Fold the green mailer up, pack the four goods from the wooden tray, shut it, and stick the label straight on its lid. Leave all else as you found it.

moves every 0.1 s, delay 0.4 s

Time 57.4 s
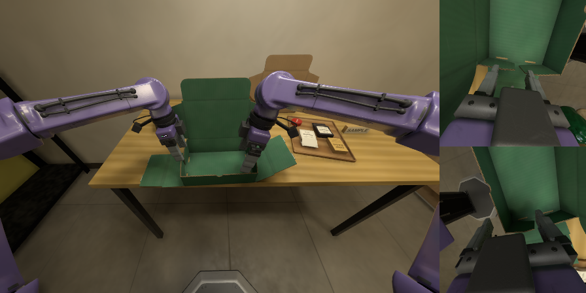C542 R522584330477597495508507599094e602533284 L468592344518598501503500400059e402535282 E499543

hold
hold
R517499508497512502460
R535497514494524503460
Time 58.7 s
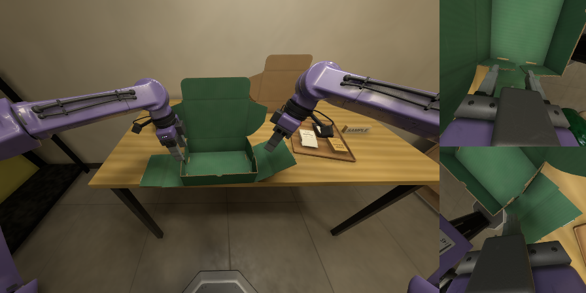C542 R545580337468595498554520581000e614536274 L468593344518598502503502400059e402535282 E499543

R542516514482536508500
R539524514484532509500e513518493
R534536512486527509500e515524494
R525554509490518510500
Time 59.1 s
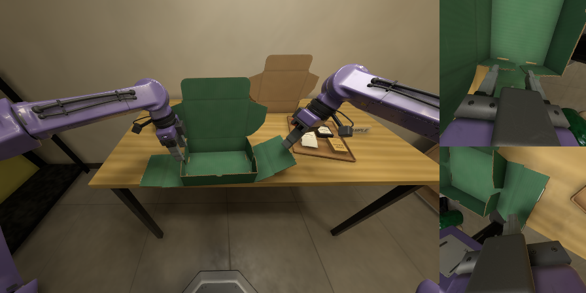C542 R561582342459591498581538545000e621540268 L468593344518598502503502400059e402535282 E499543

R515565506494510509500
R499559503498504507500
R486541502
R479513501
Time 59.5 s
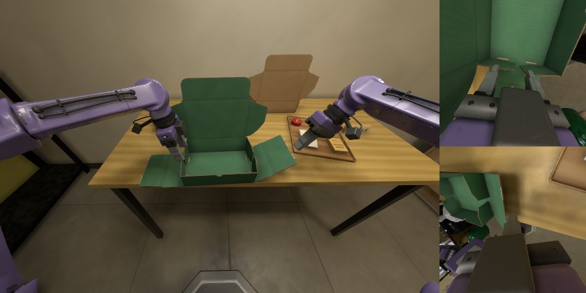C542 R572588345450587498586550512000e623544267 L468593344518598502503502400059e402535282 E499543

R478489502
R475466502
R470450502
R460442501e485475506
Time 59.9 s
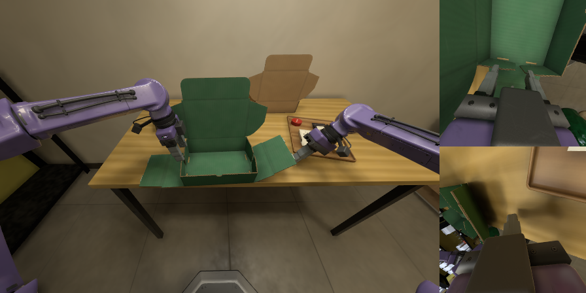C542 R574605346443582498582557502000e626552267 L468593344518598502503502400059e402535282 E499543

R454444501
R462459500
R476477501
hold
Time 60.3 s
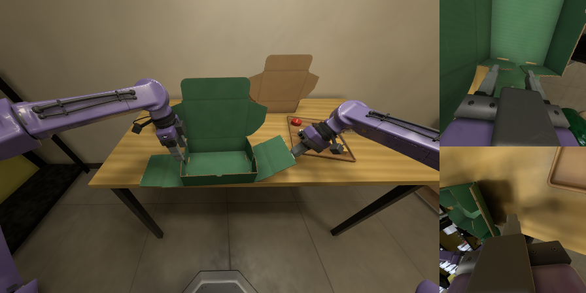C542 R567598346443582499582557502000e625548268 L468593344518598502503502400059e402535282 E499543

hold
hold
hold
hold
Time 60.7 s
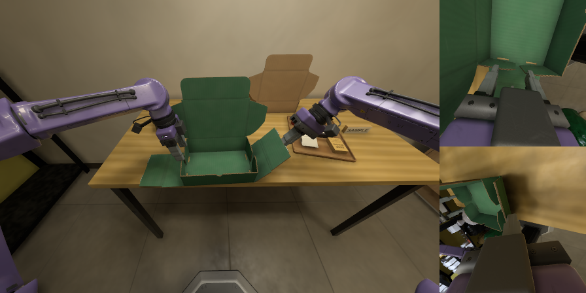C542 R555583346443582499582557503000e620541270 L469592344518598502503502400059e402535282 E499543

hold
R500502504
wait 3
R499502503
hold
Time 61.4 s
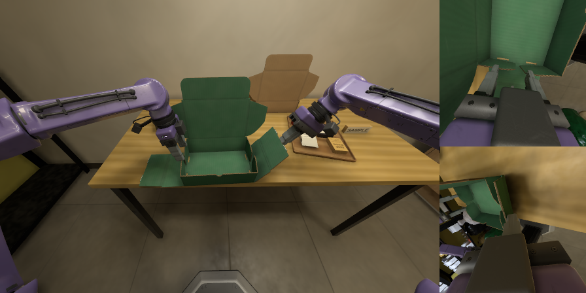C542 R555583346443582499582557503000e620540270 L468592344518598502503502400059e402535282 E499543

hold
R503507506505501494540
R504511508510503487540
R490505509514505480540
R472496508515506477532
R456489507516505475500e464458504
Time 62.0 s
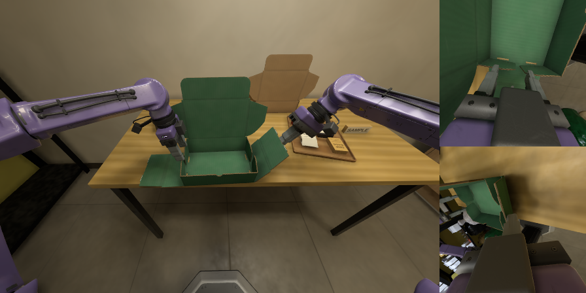C542 R555583346443582499582557503000e619540270 L468592344518598502503502400059e402535282 E499543

R449490506515504475500e454455507
R449497505514503475500e447457509
R452505504512502477500e444461509
R459513504511502479500e446469509
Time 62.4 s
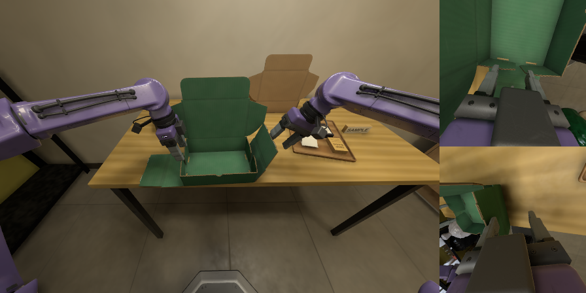C542 R551584348460591513592540505066e617536269 L468592344518598502503502400059e402535282 E499543

R465520504511501482500
R474526505511500486500
R482531505510500489500
R491538505508500493500
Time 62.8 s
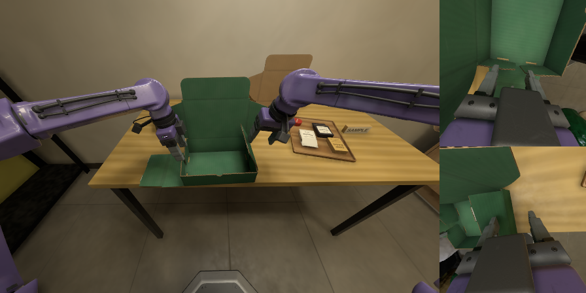C542 R536582349485595528599514506065e602522272 L468592344518598502503502400059e402535282 E499543

R498544505505500497500
R504551508501500502500e499510515
R509552511498500505500e508517519
R509540510e511516517
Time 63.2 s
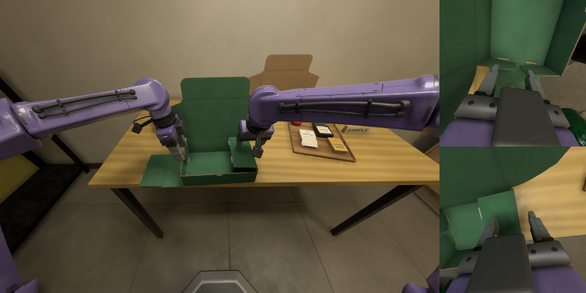C542 R529589350501592539600497506065e588516274 L469592344518598502503502400059e402535282 E499543

R509527508e508511511
Re503506506
L500512503
hold
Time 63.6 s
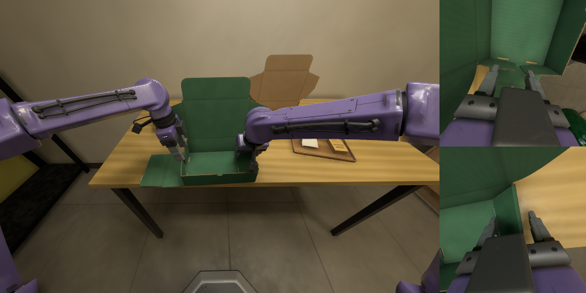C542 R529602351499591542600499506066e586517277 L469592344518598502503502400059e402535282 E499543

R505506503
hold
R504505503499500499500
hold
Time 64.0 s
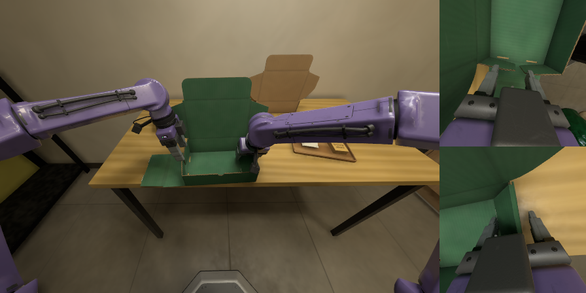C542 R530606352496591541600501506066e588519279 L469593344518598502503502400059e402535282 E499543

R504505503499500499460 L500511503
R505504505499500499460 L500503503
R507504506499500499460 L500495502
R506503505499500499490 L500491502
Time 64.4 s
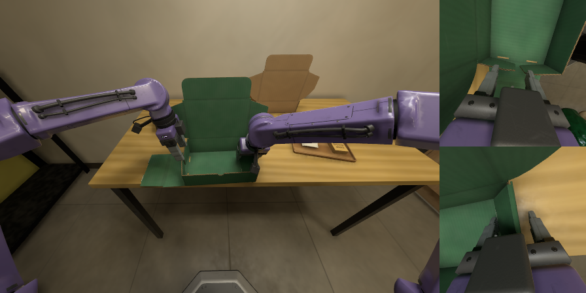C542 R530606352497591541600501506066e588519279 L468592344518598502503502400059e402535282 E499543

R504501504500500498490 L500488501
R504500502500501498490 L500489500
R504498501500501498490 L500493500
R504498501
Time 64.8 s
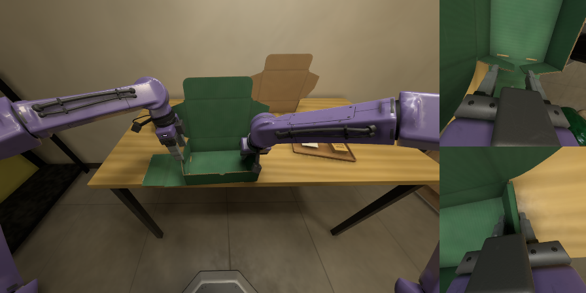C542 R531606352496591541600502507031e588520279 L468592344517598501503500400060e402535281 E499543

hold
R501499500500501498490
R501500500500501498490
R501500500500500499490
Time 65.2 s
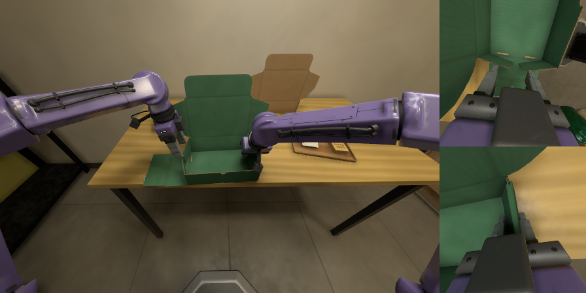C542 R532606353495591541600502507028e590520278 L468589344517599500503500400060e403533280 E499543

R500500500500500499491
R500500500500500500492
R500500500500500500493
R500500500500500500494
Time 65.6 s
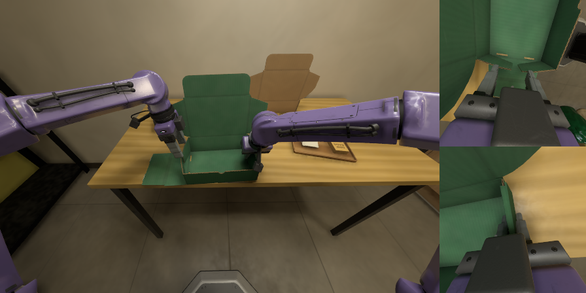C542 R532606353497591540600501507016e589520278 L468589344517599500503500400060e403533280 E499543

R500500500500500500494
hold
hold
hold
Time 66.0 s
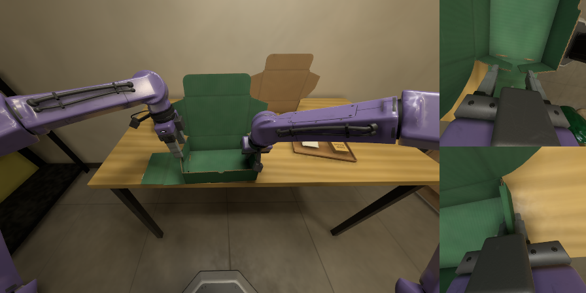C542 R533606353497591540600500507012e589520278 L468589344517599500503500400060e403533280 E499543

hold
R500498498 L500499499
R500498497 L501499498
hold
hold
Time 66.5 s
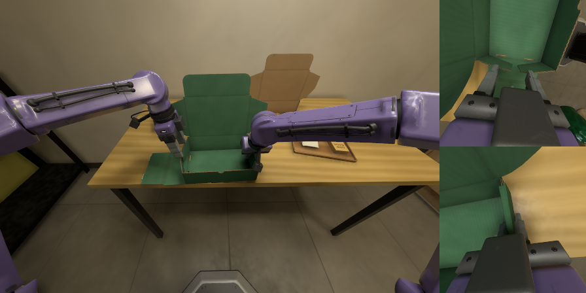C542 R533606353498592540600499507012e589520278 L468589344517599500503500400060e403533280 E499543

R500499499
hold
hold
R499500500503500501509 L500508500
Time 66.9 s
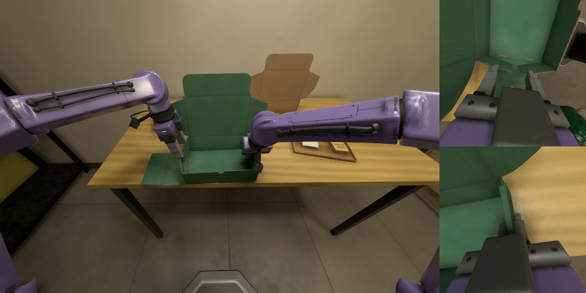C542 R533605352498592540600500507012e589519278 L468589343517599500503500400060e403533280 E499543

R498502500507500501500 L500516500
R498503501511500501509 L499520500
R499503500513500501500 L500518500
R499505500512500501509 L499514499
R499509500510499501500
R499513500506499500500e493497499
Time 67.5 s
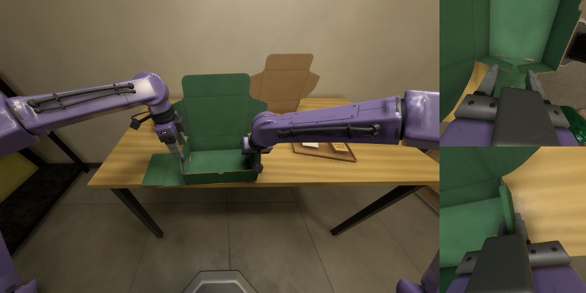C542 R532605352497591542600500506013e589519277 L468590344517599500503500400060e403533280 E499543

R499516501
R499517500
R499517501503499500509
hold
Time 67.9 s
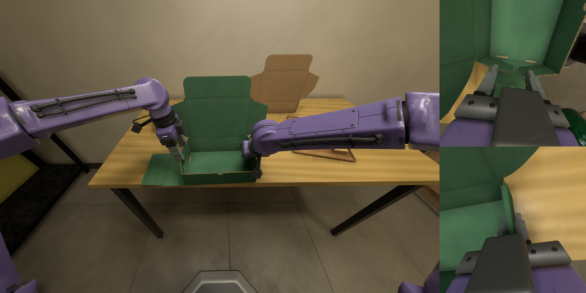C542 R532606353497586551600500506014e586516276 L468592344518598503503503400060e402534281 E499543

R499515501504499500509
R499510501
R500506501
R500502502
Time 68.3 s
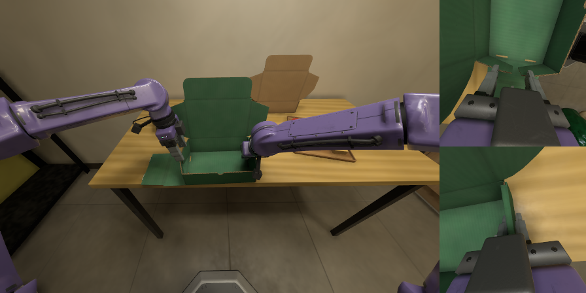C542 R532607353497586551600500506015e587517276 L468593344518598502503502400059e402534281 E499543

R500499502
R499498502
hold
hold
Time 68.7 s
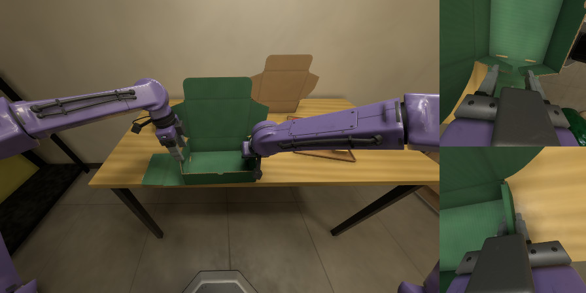C542 R532607353496586551600501506015e587517276 L468592344518598502503502400059e402534281 E499543

hold
hold
R499506501
R499511501
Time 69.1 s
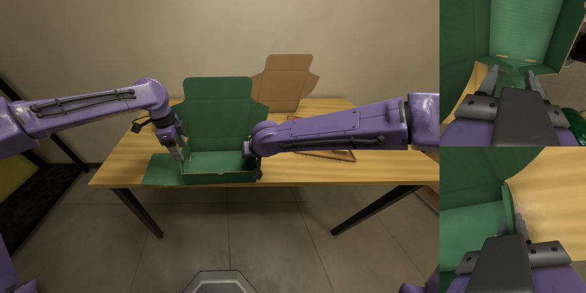C542 R532605353497585552600500506015e587516275 L468592344518598502503502400059e402534281 E499543

R499514501
R499518501
R499519501
R499519501
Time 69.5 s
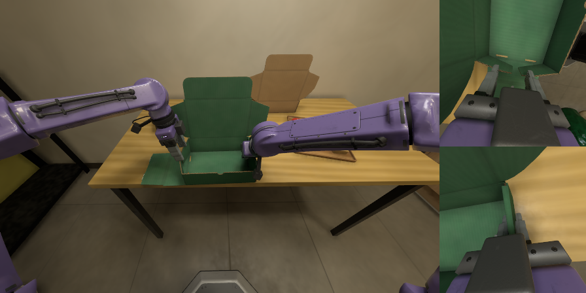C542 R532605353496585553600500506015e586516275 L468592344517598502503502400059e402534281 E499543

hold
R500518502
hold
hold
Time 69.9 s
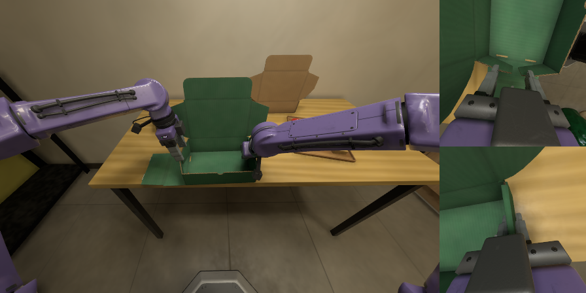C542 R532606353496585552600500506016e586516276 L468593344517598503503502400059e402534282 E499543

R500512503e494498500
R499507502e495497498
R499503503e497497496
R499499503e497496495
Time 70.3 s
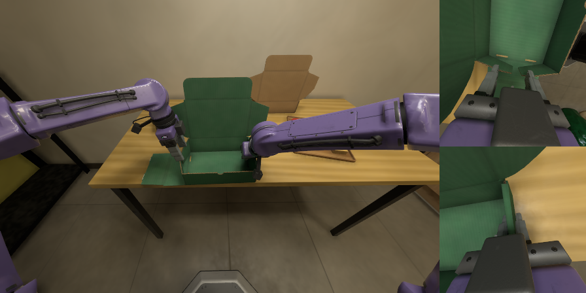C542 R532607353496586551600500507015e586516276 L468592345518598503503502400059e402534282 E499543

R499498503
L501511501
hold
hold
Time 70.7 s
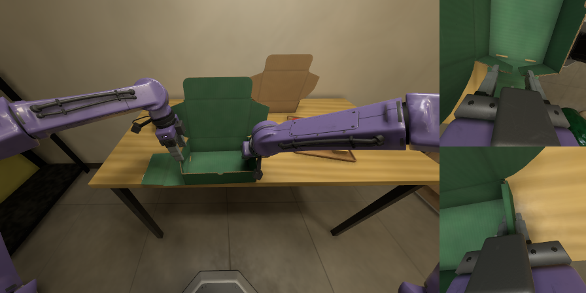C542 R532606352496586551600500507015e587516276 L468592344517598502503502400059e402534281 E499543

hold
R500502500496501499490 L501502501
R502503499491502499500 L501494501
R501503499488502499493 L501490501e502498501
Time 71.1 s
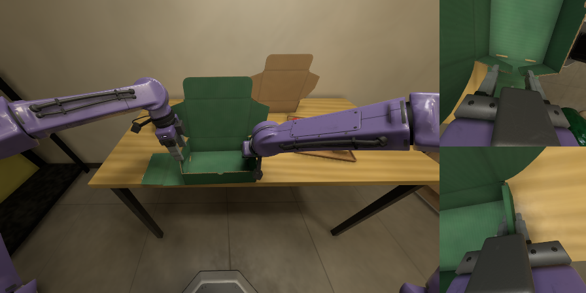C542 R532605352496585553600500506015e587516275 L468592344517598502503502400059e402534281 E499543

R502504498487501500494 L501488500
R502504498490501500494 L501490499
R503504498 L501494500
R503504498
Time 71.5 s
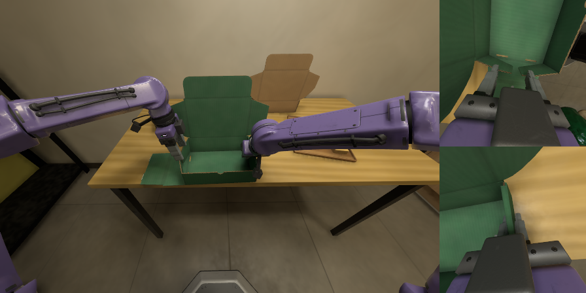C542 R533605352498587550600500505013e587516274 L468591344517599501503501400060e403534280 E499543

R502504498
hold
hold
hold
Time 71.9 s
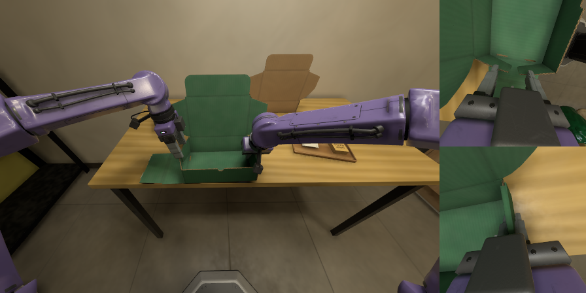C542 R533604352498590544600500505013e588518276 L468589343517598501503500400060e403533280 E499543

hold
R502505499500500500509
R502506499504500500500
R502507500508500500500e496495494
R501506501511500500509
R500508500510500500500
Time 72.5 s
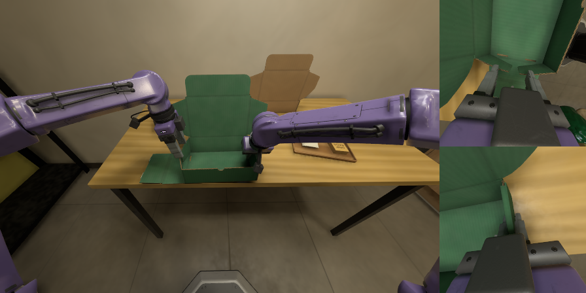C542 R533604352498590543600500505013e588518276 L468589344517599500503500400060e403533280 E499543

R500510499507500500500
R500514499
R500517499504500500500
R501517499
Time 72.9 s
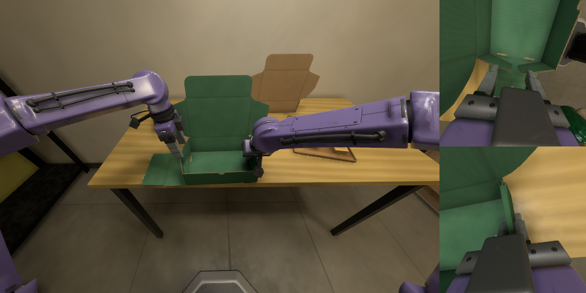C542 R533606352498587549600500505014e587516274 L468588344517599500503500400060e403533280 E499543

R501517500
hold
hold
R501511500
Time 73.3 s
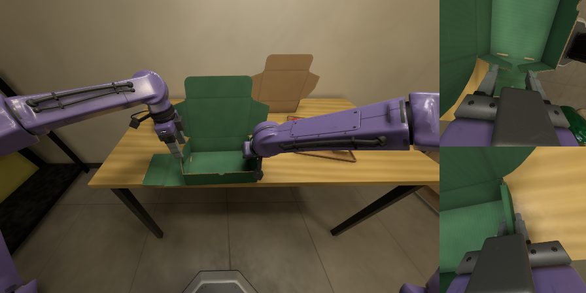C542 R533606352497586552600500505014e586515274 L468588344517599501503500400060e403533281 E499543

R500506500
R500502500
R501498500505501500500
hold
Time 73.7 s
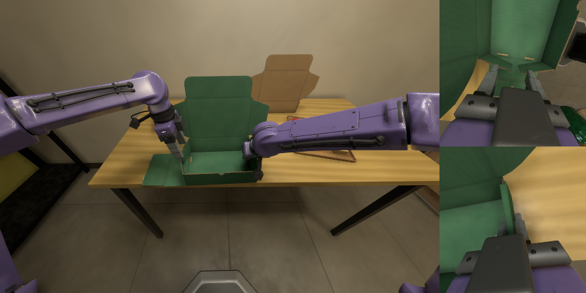C542 R533606352498586551600500506014e586516275 L469588344517598501503500400060e403533281 E499543

hold
R500500501
hold
hold
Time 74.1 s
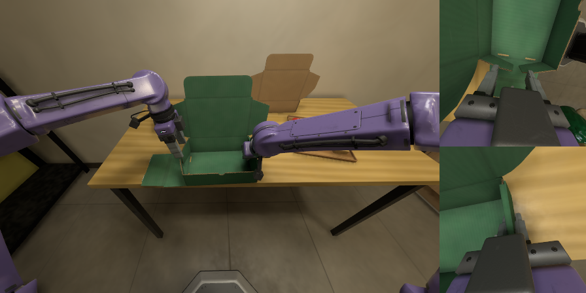C542 R533606351497586551600500505014e586515273 L468588344517599500503500400060e403533280 E499543

hold
R501507501502500500509
R501511500
R501515500e496502505
R501517500502500500509e494501505
R501518500e494501506
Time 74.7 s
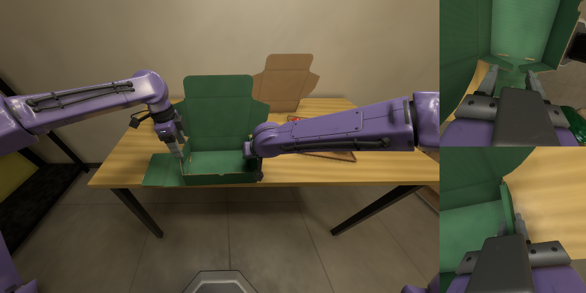C542 R533605351497585553600500505014e586514273 L468588344517599500503500400060e403533280 E499543

R502518501503500500509
R502518501
hold
hold
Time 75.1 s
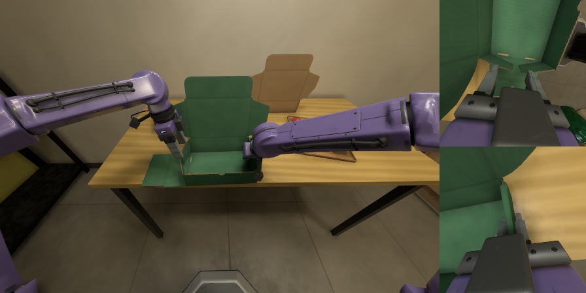C542 R533606352498585552600500505014e586515274 L468588344517598501503500400060e403533281 E499543

hold
hold
hold
hold
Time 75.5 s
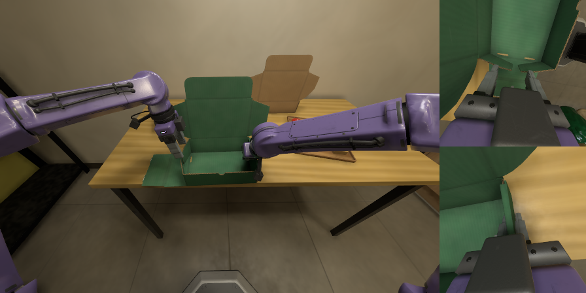C542 R534607352498586551600499506015e586516275 L469589344517598501503500400060e404534281 E499543

hold
hold
hold
hold
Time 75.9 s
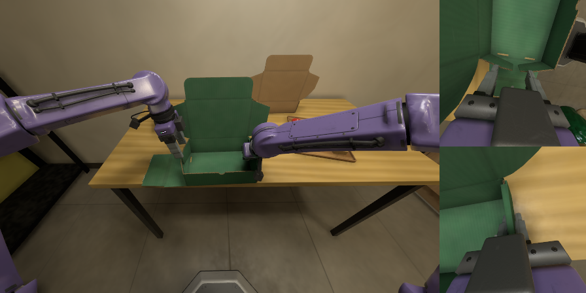C542 R534607352498586551600498506014e586516275 L469589344517598501503500400060e403533281 E499543

hold
hold
hold
hold
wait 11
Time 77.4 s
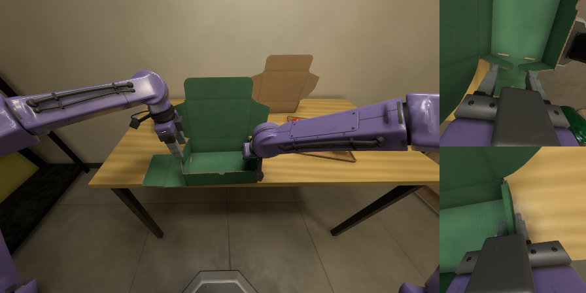C542 R533607352498586551600499507015e587516275 L469588344517598501503500400060e404533281 E499543

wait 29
R502512501
R502507501
R502502501
R502498502
R502497502
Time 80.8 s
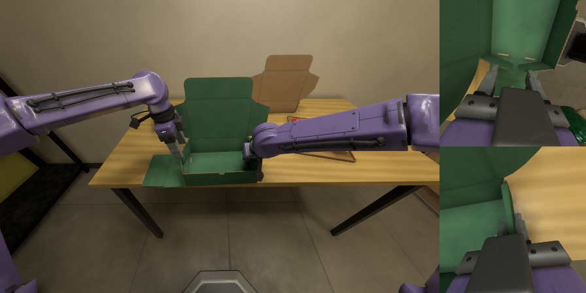C542 R533607352498586551600499507014e587516275 L469588344517598501503500400060e404533281 E499543

hold
hold
hold
hold
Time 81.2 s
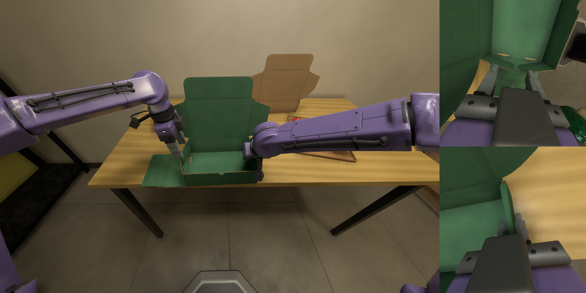C542 R533606351497586551600500505014e587515273 L468589344517599500503500400060e403533280 E499543

R500501500501500500490 L500486500500500500460
L498474501499498499460
L489473504497490496460
L478482507494479492500
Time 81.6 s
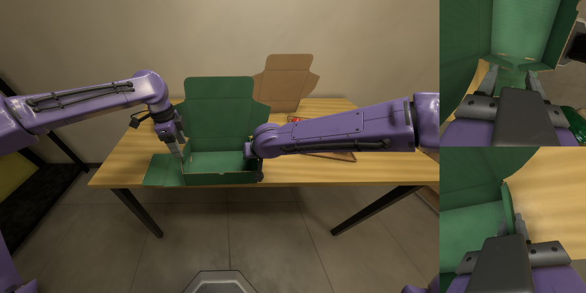C542 R534606351497584554600500505014e586514272 L468588344517599500503500400060e403533280 E499543

R500501501 L468493510491471489500
R500500502 L463498512490467487500e477512489
R499500510 L462500513489465486500
R499499518501501500500 L462501513489465486500
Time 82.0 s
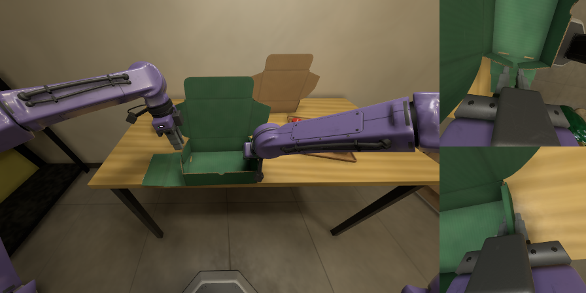C542 R533606351498584554600500504013e585514272 L468583344518598500505499400003e404531279 E499543

R498500525501502500500 L462503512488465487500
R499501527e494509517 L463507509486465489500
R499501521501502502500 L464513505484466491500
R500500513501501504500 L465519502483466492500
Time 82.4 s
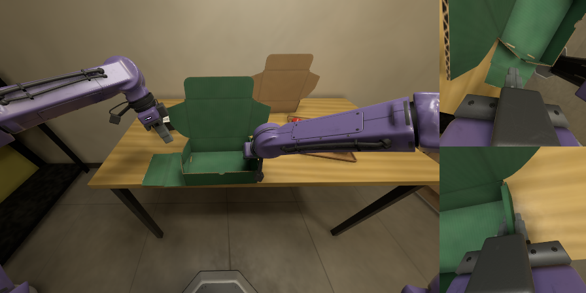C542 R533605352497584554600500505013e585515273 L456581348532595499540485409000e396535275 E499543

R501500506501501506500 L466523500482466492500
R501499502501500508500 L466524499481466492500
R501500501501500508500 L466524499481467492500e485514491
R501500500501500508500 L467525500481467493500e486515491
